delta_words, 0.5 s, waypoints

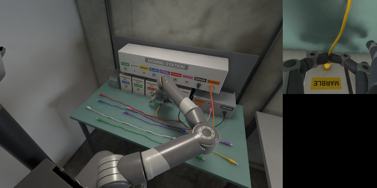R 152 771 822, 8 92 39, -94 -6 33, 0, tips 0 -13 158, 30 95 176, 0 7 161, -30 95 176. Base. Camera 1648, -1 65 76, 100 2 0

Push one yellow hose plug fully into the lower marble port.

R right 3 away 5 tipaway 0t500520486i500499500m500468474r500500500 B500500500
